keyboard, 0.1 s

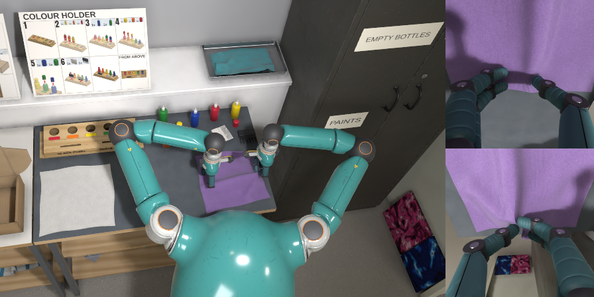R 300 1472 898, -1 100 1, -20 -1 98, 4, tips 0 -9 144, 12 5 146, -12 20 146. L 109 1503 867, -1 100 0, 20 1 -98, 34, tips 0 26 145, 12 -25 146, -12 -25 146. Base. Camera 1526, 9 83 55, 99 -11 0

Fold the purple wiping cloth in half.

R> x1 L> f1 x5 thumb 0 -4 0 index 0 2 0 middle 0 2 0
